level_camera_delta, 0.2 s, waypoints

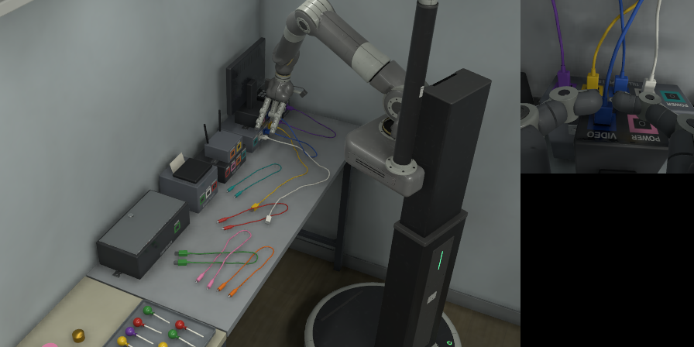R 81 1418 2288, -9 99 5, -41 1 -91, 9, tips 0 -17 158, 30 124 157, 0 15 160, -30 125 157. Base. Camera 1523, 1 60 80, 100 -1 0

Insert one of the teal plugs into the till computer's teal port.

R502490497500500500509t500494501i500500500m500506500r500500500 B500500500
